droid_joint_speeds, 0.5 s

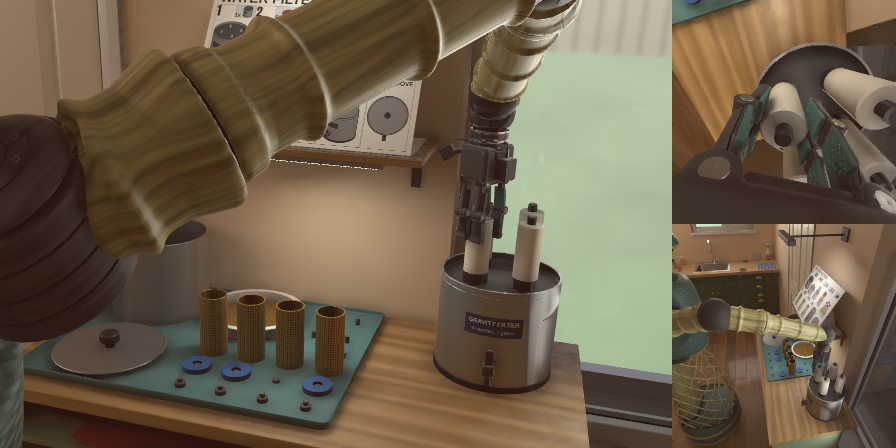R joints 125 37 29 77 -51 -64 132, 873 -422 275, 0 0 -100, 90 -43 0, 41. Torso joints 728. Base. Camera -293 -593 631, 89 33 -30, 36 -93 3

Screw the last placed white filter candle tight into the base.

[0.05, -0.09, -0.17, -0.01, 0.18, 0.08, 1.02, 0.66, 0.001, 0.000, 0.000, 0.000]
